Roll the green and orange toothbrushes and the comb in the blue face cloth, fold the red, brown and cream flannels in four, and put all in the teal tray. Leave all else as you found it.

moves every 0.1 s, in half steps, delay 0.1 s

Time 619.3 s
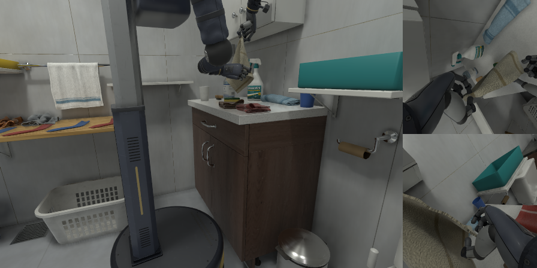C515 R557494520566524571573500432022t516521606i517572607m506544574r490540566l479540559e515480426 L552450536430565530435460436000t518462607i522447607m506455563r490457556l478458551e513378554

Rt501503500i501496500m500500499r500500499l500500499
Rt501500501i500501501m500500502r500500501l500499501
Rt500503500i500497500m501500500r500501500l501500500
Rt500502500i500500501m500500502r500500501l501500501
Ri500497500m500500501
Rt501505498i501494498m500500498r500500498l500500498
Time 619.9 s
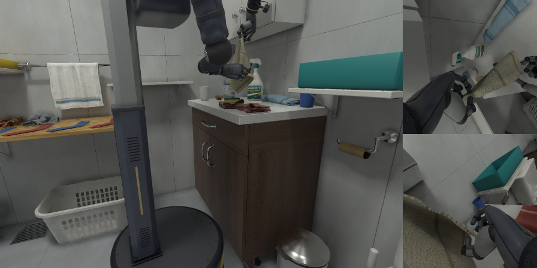C515 R557494520566524571573500432016t517525606i517568608m506543574r490540566l479539559e515480426 L552450536430565530435460436000t518462607i522447607m506455563r490457556l478458551e513378554

Rt500504500i500496500m500501500r500500501l500500501
Rt500501500i500499500m500500501r500500501l500500501
Rt500503500i500498500m500500499r500500499l500500499
Rt500498500i500499500m500500501r499500500l500500501
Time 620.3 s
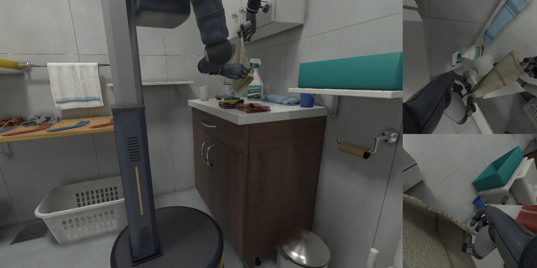C515 R557494520566524571573500432009t517529606i518564607m506544573r490540565l479539559e515480426 L552450536430565530435460436000t518462607i522447607m506455563r490457556l478458551e513378554

Rt501502499i501496499m500500499r500500499l500500499
Rt501500501i500501501m500500501r500500501l500500501
Rt500504501i500498501m500500501
Ri500501501
Rt500502499i500497499m499500500
Rt500502500i500498500m500500501
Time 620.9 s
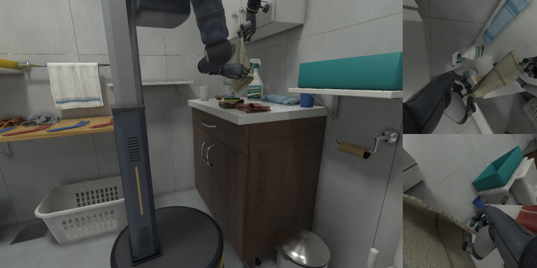C515 R557494520566524571573500432006t517532606i518562608m506543574r490540566l479539560e515480426 L552450536430565530435460436000t518462607i522447607m506455563r490457556l478458551e513378554

Rt500501499i500497499m500500499
Rt500501501i500499501m500500501
Rt500501499i500498499m500500499
Rt500502501i500497501m500500501
Rt500501500i500499500
Rt500503499i500497499m500500499r500500499l500500499
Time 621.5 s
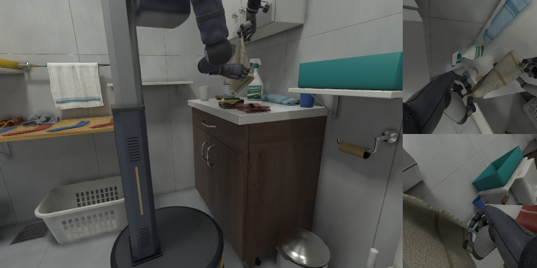C515 R557494520566524571573500432000t518536606i518558607m506543574r490540565l478539559e515480426 L552450536430565530435460436000t518462607i522447607m506455563r490457556l478458551e513378554

Rt500502500i500498500m500501500r500500501l501500500
Rt500501499i500497499r500501500
Rt500504498i501494498m500500498r500501498l500500498
Rt501508496i502491495m500500497r500500497l500500497
Rm500500497r500500497
